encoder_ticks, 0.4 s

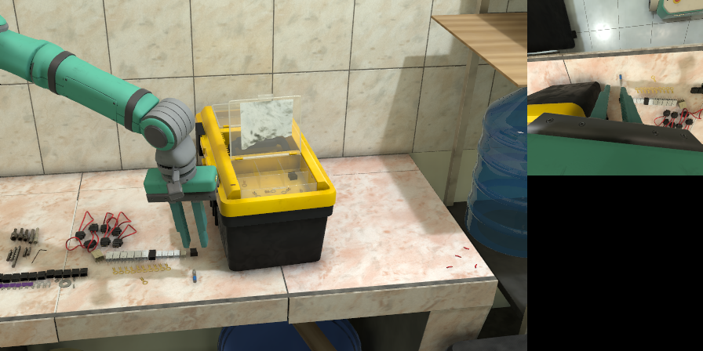R joints 2 83 111 116 116 71 68, 364 -425 101, 12 -14 -98, 22 97 -11, 24. Camera -712 -404 858, 86 -12 -50, -14 -99 1
2072,2997,3313,3366,3373,2861,2820,24

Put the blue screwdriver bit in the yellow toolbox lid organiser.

2066,2978,3339,3344,3399,2840,2831,24
